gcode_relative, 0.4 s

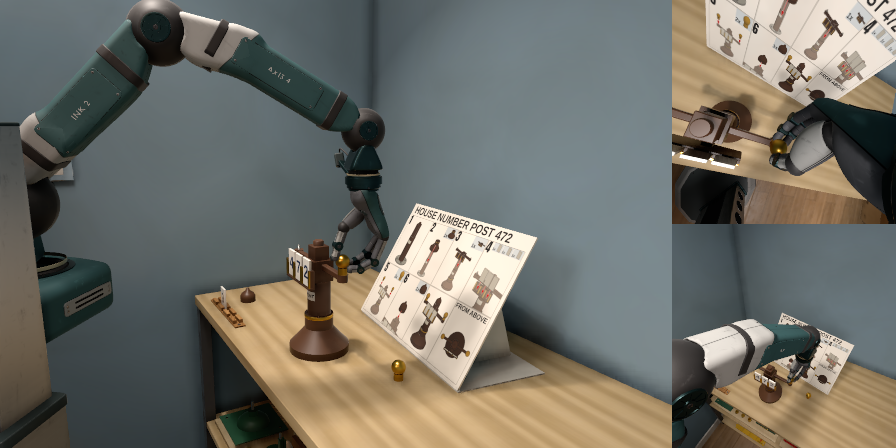R 272 -476 1035, -17 56 -81, 23 -77 -59, 18, tips 12 29 124, 24 60 124, 6 64 125. Base. Camera -612 -610 1278, 97 16 -19, 17 -99 0

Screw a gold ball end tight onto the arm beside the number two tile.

G91 G1 X-0.2 Y0.4 Z0.3 A0.3 B0.1 C-13.2 S3.1
M100 (thumb) 0.7 1.3 -0.2
M100 (middle) -0.6 -1.5 -0.1
